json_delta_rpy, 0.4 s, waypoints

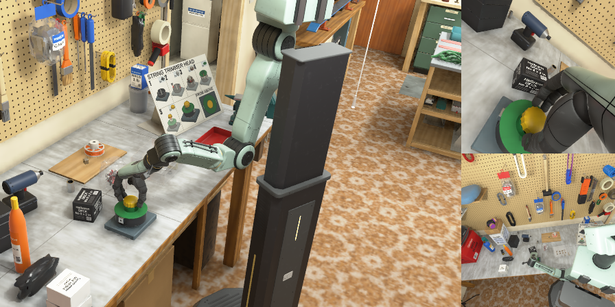R 125 498 107, -1 1 -100, 91 41 0, 52, tips 20 20 149, 31 91 150, 8 92 150, -13 49 79. Base. Camera -1136 1157 1128, 66 -56 -50, -60 -80 10

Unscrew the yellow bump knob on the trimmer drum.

{"arm": {"position": {"x": -0.8, "y": 0.1, "z": 0.6}, "rotation": {"roll": -0.3, "pitch": -0.4, "yaw": -12.1}, "grip": 0.34, "thumb": {"thumb_x": -0.6, "thumb_y": 7.0, "thumb_z": 0.0}, "index": {"index_x": 0.0, "index_y": -7.2, "index_z": 0.0}, "middle": {"middle_x": 0.0, "middle_y": -7.2, "middle_z": 0.0}, "ring": {"ring_x": 0.0, "ring_y": 0.2, "ring_z": -0.6}}, "base": {"forward": 0.1, "left": 0.0, "turn_left": 0.0}}
